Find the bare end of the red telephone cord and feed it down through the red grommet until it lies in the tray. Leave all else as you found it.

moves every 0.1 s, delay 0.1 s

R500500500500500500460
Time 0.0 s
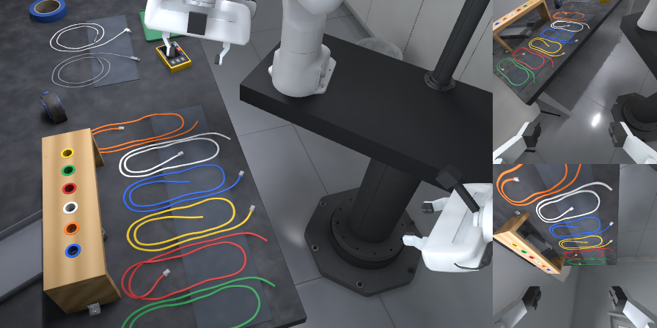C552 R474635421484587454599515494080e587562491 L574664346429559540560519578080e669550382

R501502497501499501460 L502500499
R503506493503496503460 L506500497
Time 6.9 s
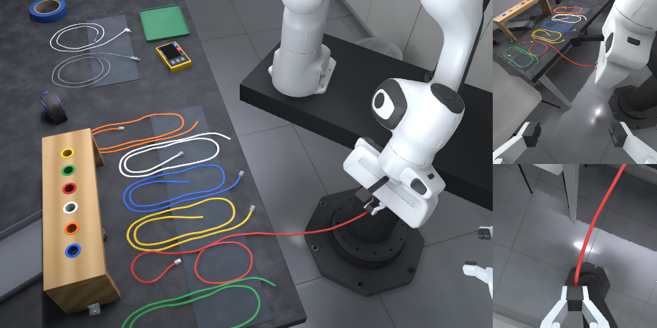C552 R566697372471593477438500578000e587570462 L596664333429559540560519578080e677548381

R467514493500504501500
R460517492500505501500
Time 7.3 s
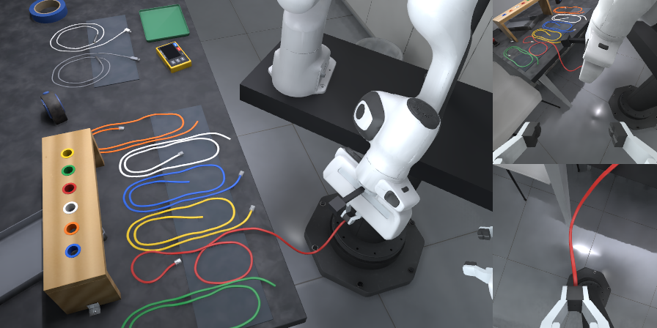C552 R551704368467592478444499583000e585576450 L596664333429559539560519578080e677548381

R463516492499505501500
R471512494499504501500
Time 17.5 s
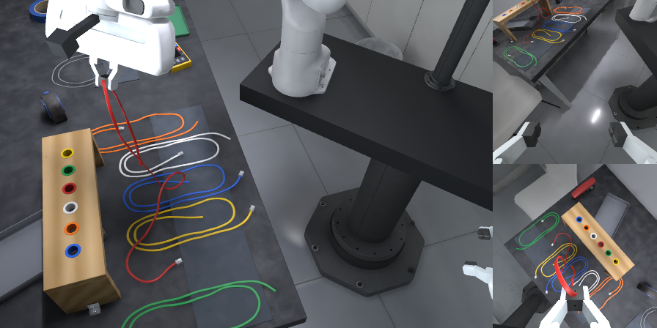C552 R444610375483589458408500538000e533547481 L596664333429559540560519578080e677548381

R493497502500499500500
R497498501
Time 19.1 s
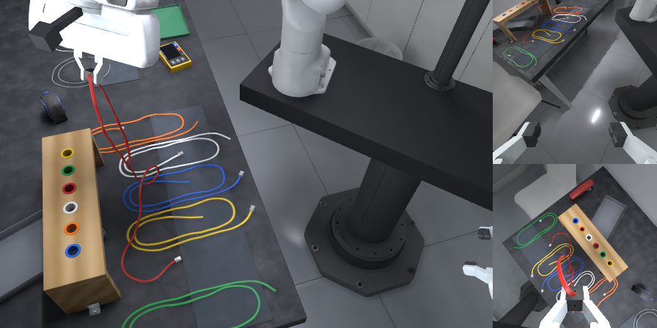C552 R441609375483589458407500537000e532547480 L596664332429559540560519578080e677548381

hold
hold
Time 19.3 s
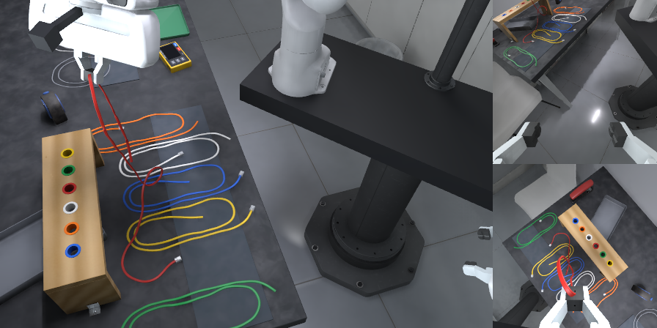C552 R441609375483589458407500537000e532547480 L596664333429559540560519578080e677548381

hold
hold
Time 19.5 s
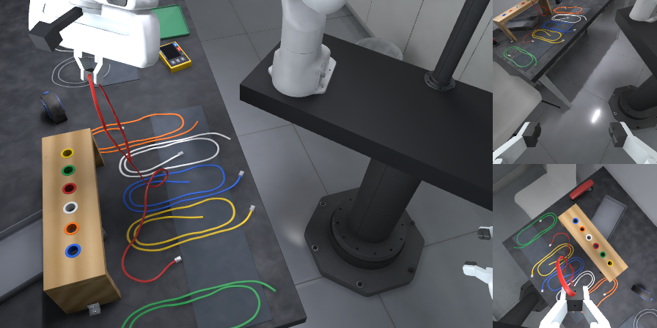C552 R441609375483589458407500537000e532547480 L596664332429559540560519578080e677548381

hold
hold
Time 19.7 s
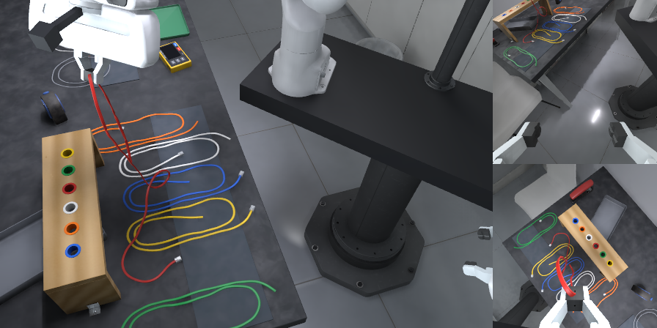C552 R441609375483589458407500537000e532547480 L596664332429559540560519578080e677548381

hold
hold
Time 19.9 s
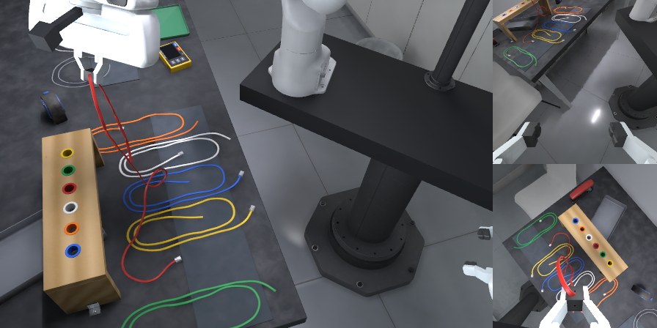C552 R441609375483589458407500537000e532547480 L596664332429559540560519578080e677548381

hold
hold
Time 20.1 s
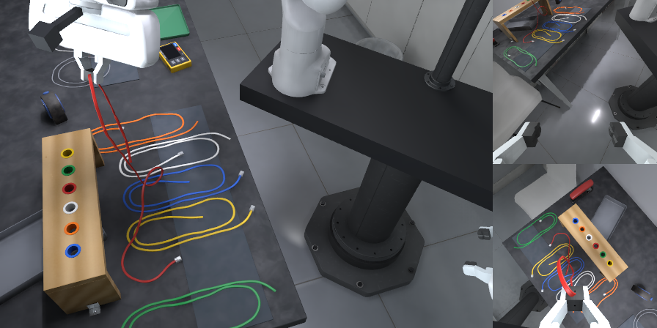C552 R441609375483589458407500537000e532547480 L596664332429559540560519578080e677548381

hold
hold
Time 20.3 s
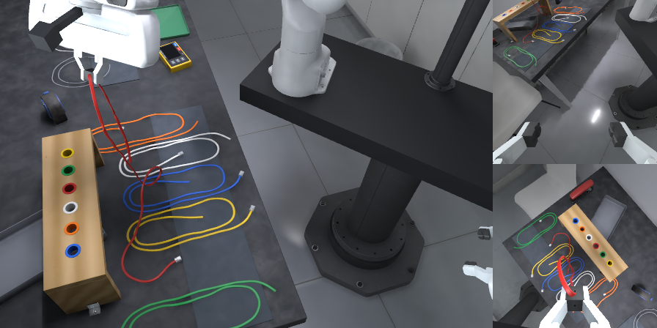C552 R441609375483589458407500537000e532547480 L596664333429559540560519578080e677548381

hold
hold
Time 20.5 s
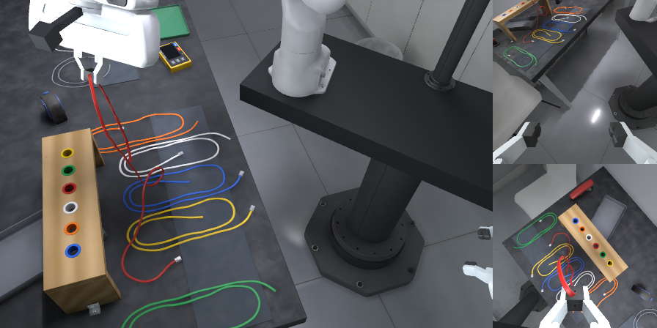C552 R441609375483589458407500537000e532547480 L596664332429559540560519578080e677548381

hold
hold
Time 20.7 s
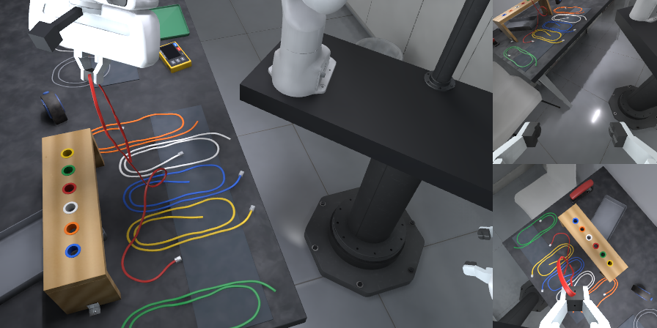C552 R441609375483589458407500537000e532547480 L596664333429559540560519578080e677548381

hold
R497500500
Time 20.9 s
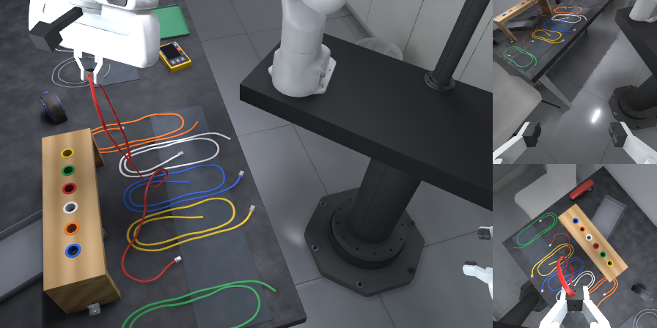C552 R441609375483589458407500537000e532547480 L596664332429559540560519578080e677548381

R494501500500502500500
R489502500500504500500
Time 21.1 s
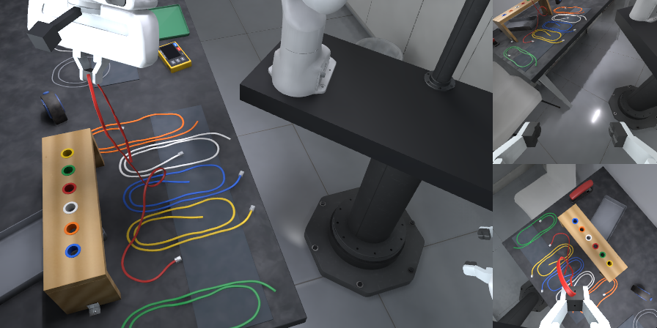C552 R440610375483589458408500538000e531547480 L596664332429559540560519578080e677548381

R485502500500505500500
R479503500500506500500
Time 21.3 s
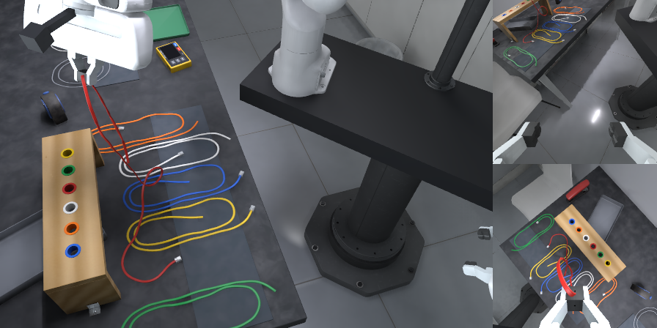C552 R437610375481589459409500542000e529547479 L596664332429559540560519578080e677548381

R474505500500508500500
R470505500500509500500
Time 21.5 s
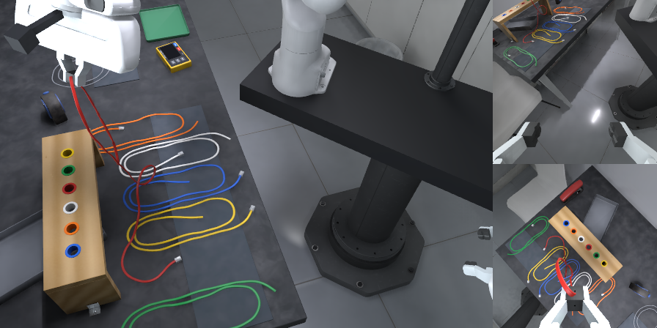C552 R431611375479589460412500547000e524548478 L596664333429559540560519578080e677548381

R468505500500510500500
R468505500500510500500
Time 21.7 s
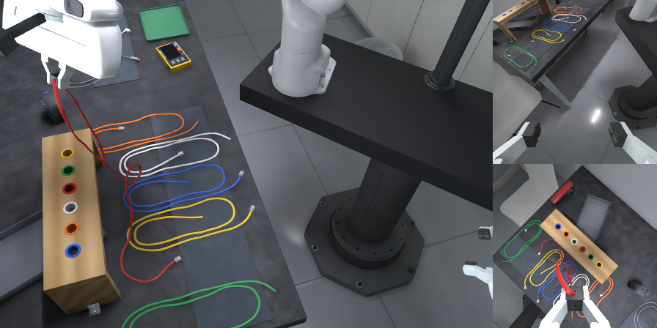C552 R426612375477589462415500552000e522548477 L596664333429559540560519578080e677548381

R472505500500508501500
R478504500499507501500
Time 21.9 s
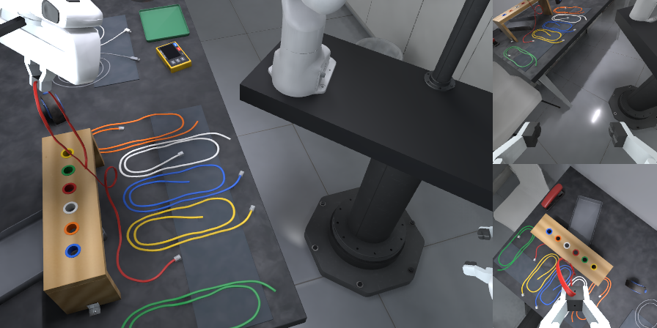C552 R417613375473589464420500559000e515551475 L596664332429559540560519578080e677548381

R483503499499506501500
R488501500
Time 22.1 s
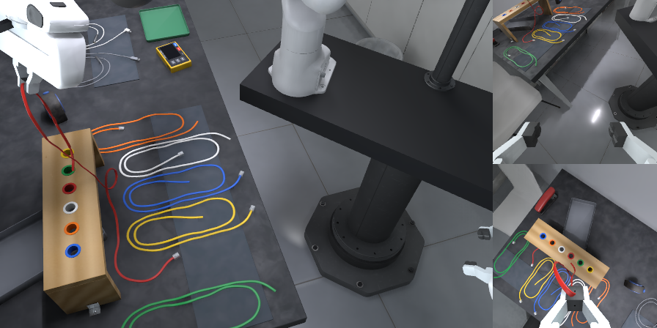C552 R413614375471589465423500563000e512552474 L596664333429559540560519578080e677548381

R493501500500502500500
R497500500
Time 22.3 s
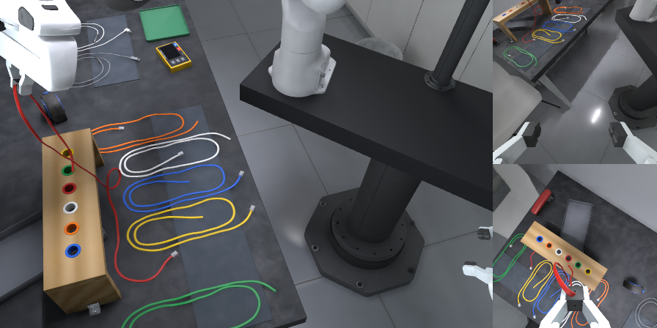C552 R412614375471589465424500564000e511552474 L596664333429559540560519578080e677548381

hold
hold
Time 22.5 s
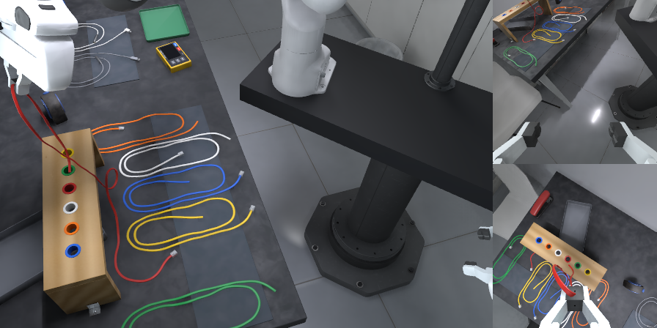C552 R411614375471589465424500565000e511552474 L596664332429559540560519578080e677548381

hold
hold
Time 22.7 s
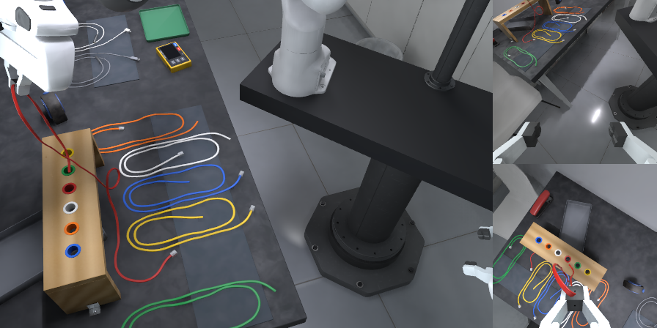C552 R411614375471589465424500565000e511552474 L596664332429559540560519578080e677548381

hold
hold
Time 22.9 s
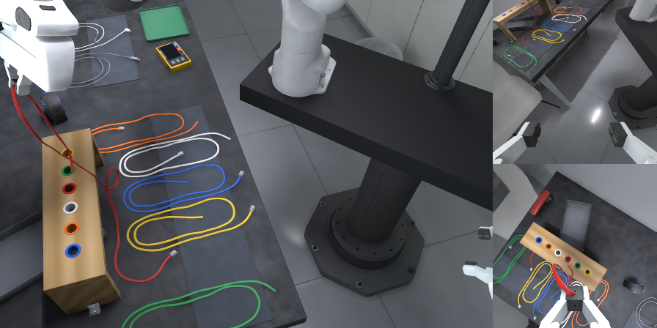C552 R411614375471589465424500565000e511552474 L596664332429559540560519578080e677548381

hold
hold
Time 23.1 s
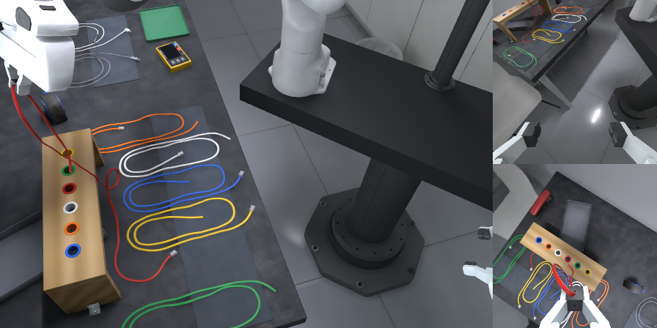C552 R411614375471589465424500565000e511552474 L596664332429559540560519578080e677548381

hold
R499501500
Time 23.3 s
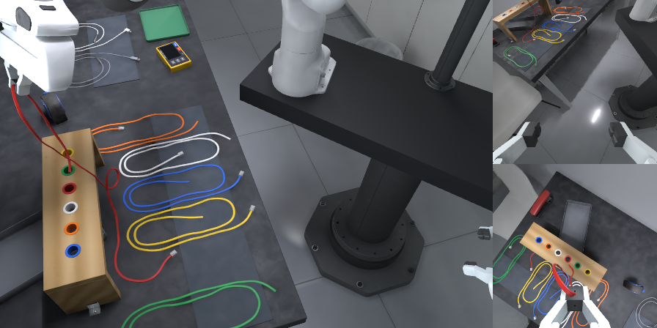C552 R411614375471589465424500565000e511552474 L596664332429559540560519578080e677548381

R498502499
R498504499
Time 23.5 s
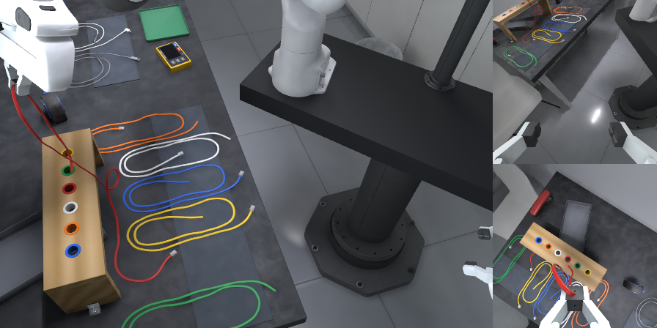C552 R411615375471589465424500565000e510553474 L596664332429559540560519578080e677548381

R498505498
R498506497
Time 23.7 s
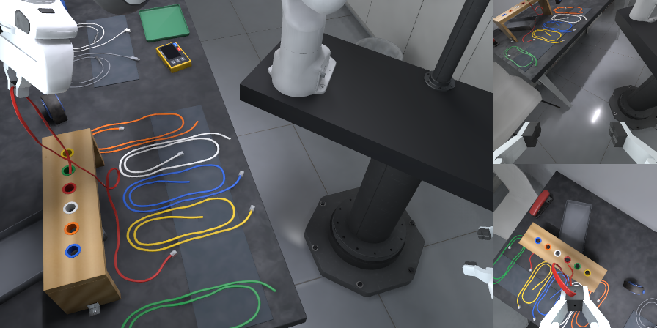C552 R411616375471589465424500565000e509553473 L596664333429559540560519578080e677548381

R498507496
R499508495
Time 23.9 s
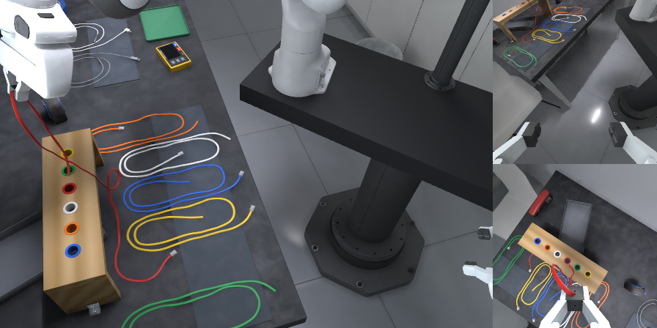C552 R410617374471589465424500565000e508554473 L596664333429559540560519578080e677548381

R499509495e492504500
R499510494
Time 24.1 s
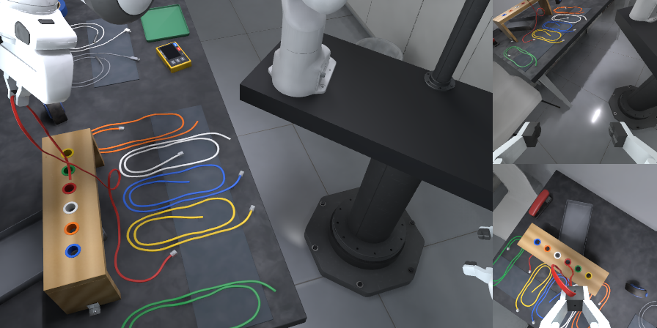C552 R410619372471589466424500565000e507554472 L596664332429559540560519578080e677548381

R499509493
R501509489
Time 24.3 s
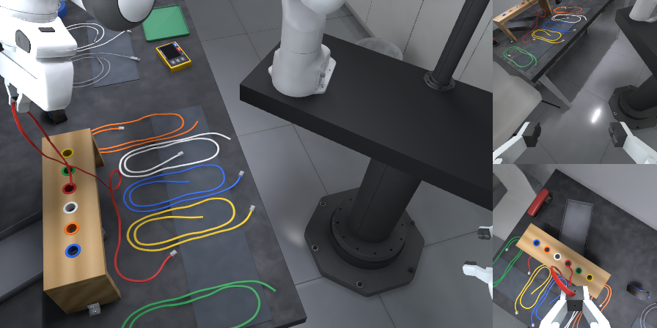C552 R410621371471589466424500565000e505555472 L596664332429559540560519578080e677548381

R501510488
R500511487
